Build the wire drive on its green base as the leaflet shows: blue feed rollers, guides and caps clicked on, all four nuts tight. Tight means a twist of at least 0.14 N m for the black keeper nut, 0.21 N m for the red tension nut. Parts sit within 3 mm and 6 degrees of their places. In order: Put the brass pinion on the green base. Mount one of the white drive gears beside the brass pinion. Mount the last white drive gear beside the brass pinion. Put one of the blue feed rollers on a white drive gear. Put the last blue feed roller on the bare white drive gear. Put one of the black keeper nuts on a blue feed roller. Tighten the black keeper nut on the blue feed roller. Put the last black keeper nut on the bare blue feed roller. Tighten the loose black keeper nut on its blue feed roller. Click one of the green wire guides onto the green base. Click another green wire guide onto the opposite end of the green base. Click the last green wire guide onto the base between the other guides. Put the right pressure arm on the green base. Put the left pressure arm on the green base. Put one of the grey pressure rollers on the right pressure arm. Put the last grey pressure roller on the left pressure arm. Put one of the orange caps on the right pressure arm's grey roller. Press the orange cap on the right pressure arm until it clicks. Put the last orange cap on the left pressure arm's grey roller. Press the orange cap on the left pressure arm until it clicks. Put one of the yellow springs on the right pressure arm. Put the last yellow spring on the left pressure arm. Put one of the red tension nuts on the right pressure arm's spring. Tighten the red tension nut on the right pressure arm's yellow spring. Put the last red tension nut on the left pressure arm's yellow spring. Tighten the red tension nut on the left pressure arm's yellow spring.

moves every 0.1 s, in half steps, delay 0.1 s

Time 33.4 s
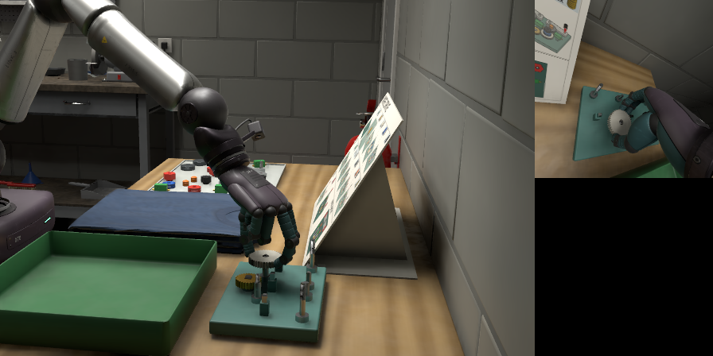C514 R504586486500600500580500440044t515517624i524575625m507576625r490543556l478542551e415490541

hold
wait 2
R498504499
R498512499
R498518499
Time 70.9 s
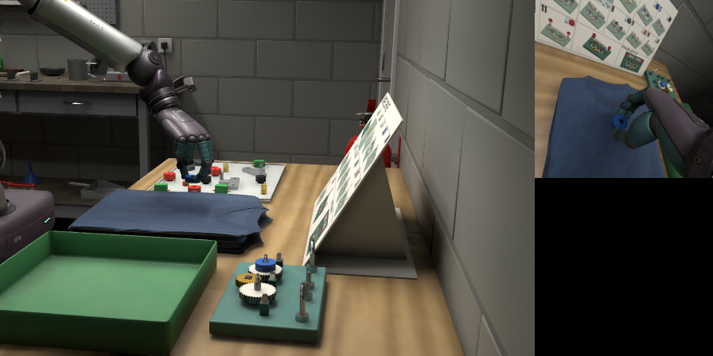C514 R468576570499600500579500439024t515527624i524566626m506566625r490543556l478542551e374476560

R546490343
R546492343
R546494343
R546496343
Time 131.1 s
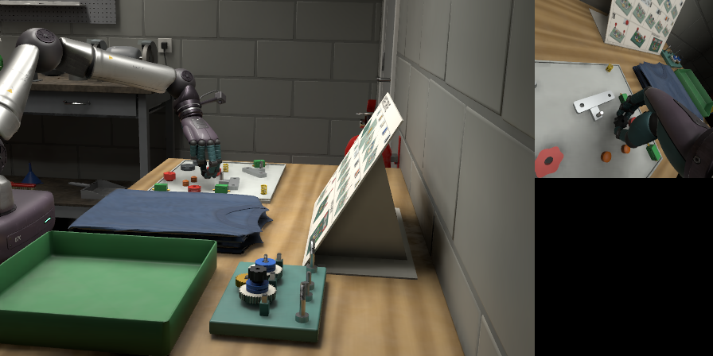C514 R470590642500600500557500418018t515530624i524562626m506563625r491540558l479539553e377518622

R531468347500428500500
R532470335498422499500
R531474332499420497500
R531478337499420497500r500502499l500501499
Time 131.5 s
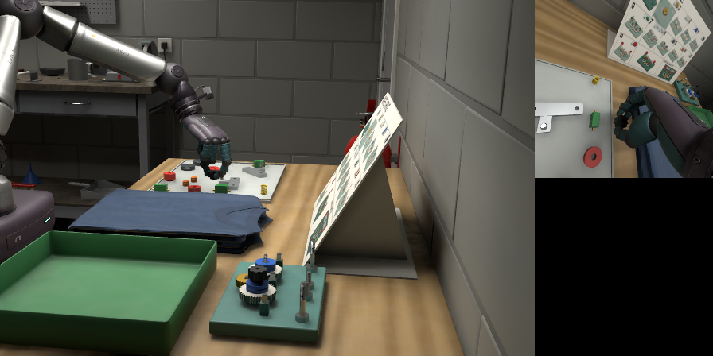C514 R475585617499600500586501449018t515530624i524562626m507563625r490541557l479540552e373499607

R530482345501424498500
R524484366501436498500e543432353
R519486393501448498500e535454378
R516488415499458497500e528470398
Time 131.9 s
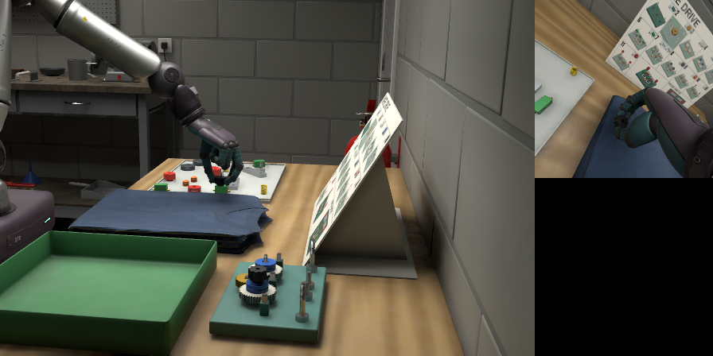C514 R480583592499600500599501488018t515530624i524562626m506563625r490542556l478541551e379483581

R514490423498464499500e526480407
R514490425500466500500e525484410
R514488425500466500500
R514488425501464498500
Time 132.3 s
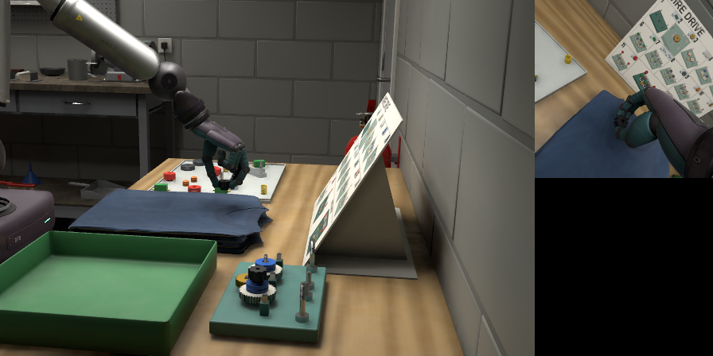C514 R483581579499600500599501510018t515530624i524562626m506563625r490542556l478541551e384479565

R514490425501464498500
R514490425501464498500
R515490417500460500500
R520490397500450500500
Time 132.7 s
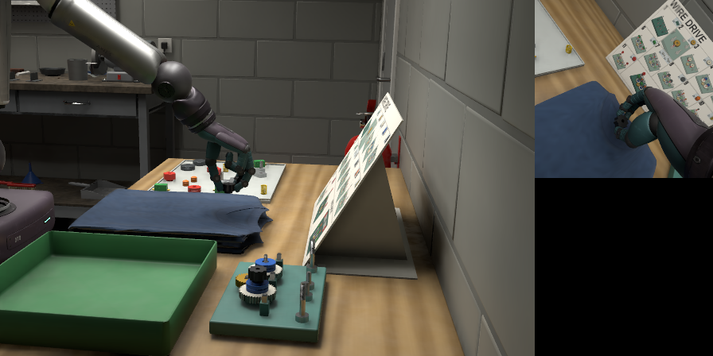C514 R486580567500600500595500530018t515530624i524562626m506563625r490542556l478541551e388478553

R526488373501440498500
R531488352501430498500
R533488337501424498500
R534490331501418498500
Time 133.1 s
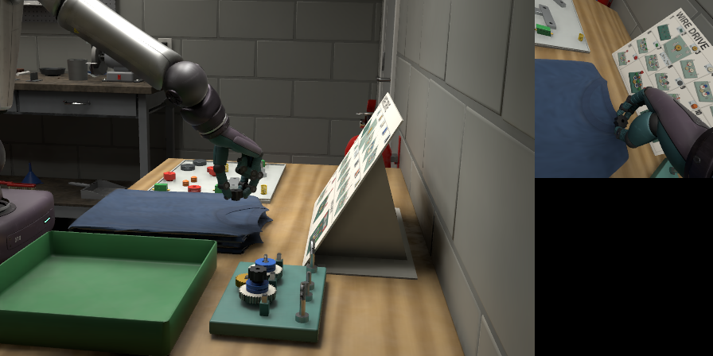C514 R491578546500600500579501561018t515530624i524562626m507563625r490542556l478541551e395480542

R533492328500418500500e606570405
R531494328500416500500e608588399
R532496330500418500500
R529500340502422501500
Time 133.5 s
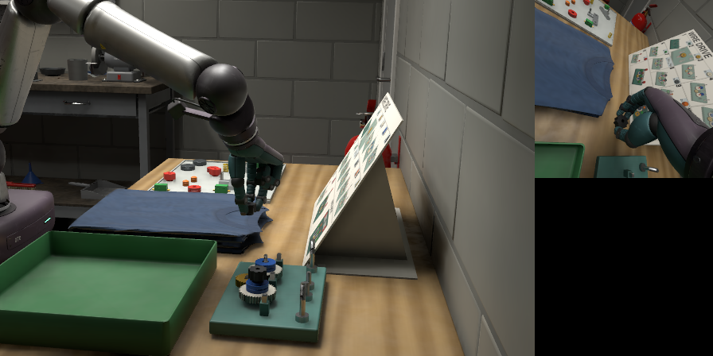C514 R497577517500600500541500591018t515530624i524562626m507563625r490542556l478541551e412490527

R527504355501430503500
R521510378499442502500
R517514403499452502500
R510516432498466499500
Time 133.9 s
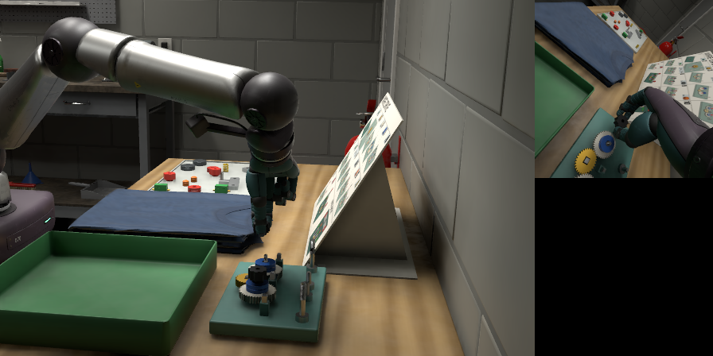C514 R502577493500600500503500600018t515530624i524562626m507563625r490542556l478541551e428512510

R505518459498478499500
R502516481
R500512496499496502500
R500506500499498502500
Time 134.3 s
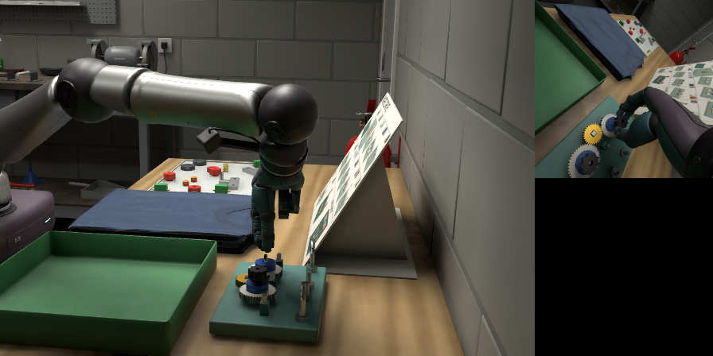C514 R504580486501600500490500600018t515530624i524562626m507563625r490542556l478541551e435527504

hold
R499500502
hold
hold
hold
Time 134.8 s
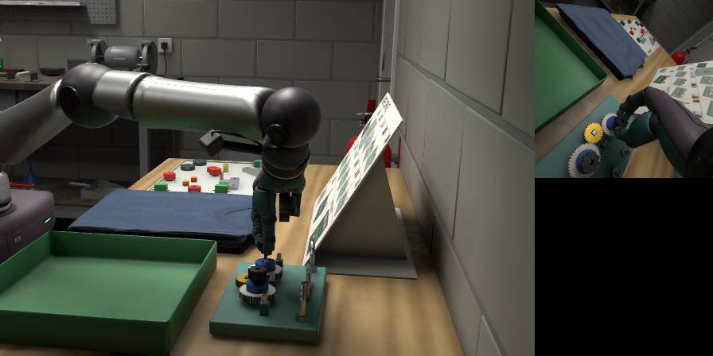C514 R504581486500600500489500599018t515530624i524562626m507563625r490542556l478541551e435529504

hold
R496498505
hold
hold
hold
R499500502
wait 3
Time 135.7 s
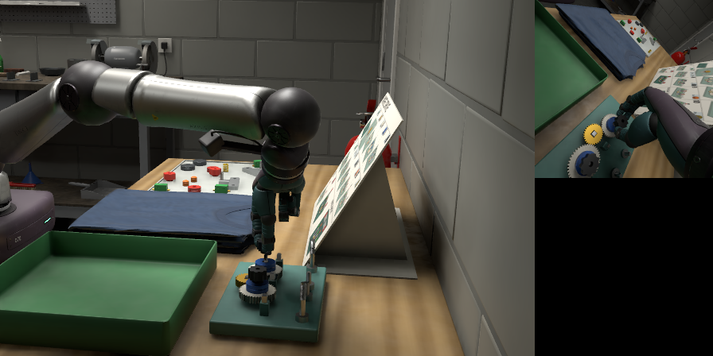C514 R504581486500600500490500599018t515530624i524562626m507563625r490542556l478541551e435528504

R497500503
R497502503
R497504501
R497508501
R497510501
